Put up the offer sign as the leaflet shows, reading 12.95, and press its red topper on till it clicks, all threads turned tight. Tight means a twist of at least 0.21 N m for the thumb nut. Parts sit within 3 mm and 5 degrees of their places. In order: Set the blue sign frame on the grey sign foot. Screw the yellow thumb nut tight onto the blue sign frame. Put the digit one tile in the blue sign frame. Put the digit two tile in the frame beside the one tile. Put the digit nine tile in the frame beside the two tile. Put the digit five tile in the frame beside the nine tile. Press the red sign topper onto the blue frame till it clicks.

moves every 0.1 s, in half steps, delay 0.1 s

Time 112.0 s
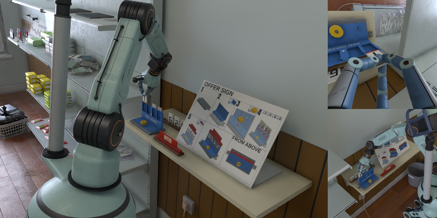C523 R480630613469584544499453588000t500493645i505502645m490506646e480531514

R500506500
R500506502
R500506500
R500506500
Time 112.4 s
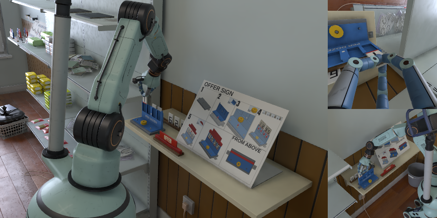C523 R480632613469584544499453588000t500493645i505502645m490506646e480531514

R500506500
R500504500
R500502500
hold
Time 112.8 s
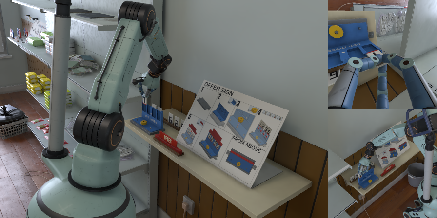C523 R481633613469584544499453588000t500493645i505502645m490506646e480532515

hold
R500518500
R500534498
R500538498
R500532500
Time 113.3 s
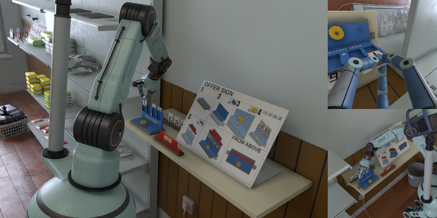C523 R480637613469584544499453588000t500493645i505502645m490506646e481534517

R500524500
R500516500t500518488i477488481m525485481
R500508500t500506497i491495495m509494495
Rt500499500i501500500m499500500
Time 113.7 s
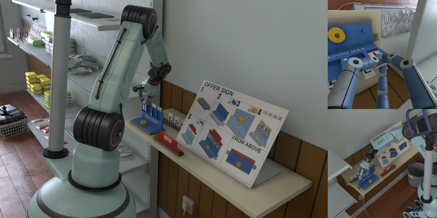C523 R481641613469584545499453588000t500493645i505502645m491506646e482535519

R500506500t500497500i502501500m497501500
Rt500495499i504502499m495501500
Rt500490500i509506500m492503500
Rt500491501i509507501m491504500
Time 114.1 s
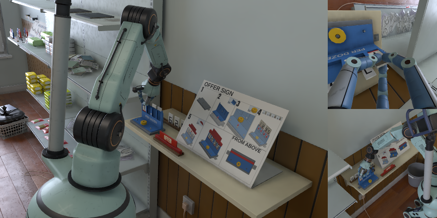C523 R481642613469584544499453588008t500489645i509503645m487508646e482535519

Ri507505501m495502500
Rm500500501
hold
Rm502499500
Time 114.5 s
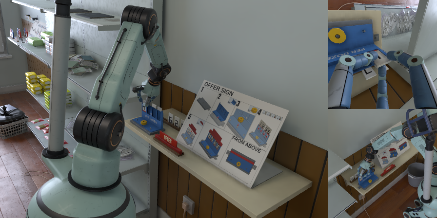C523 R480642613469584544499453588024t500481646i516509646m481511646e482535519

hold
hold
R502480498
R505460493
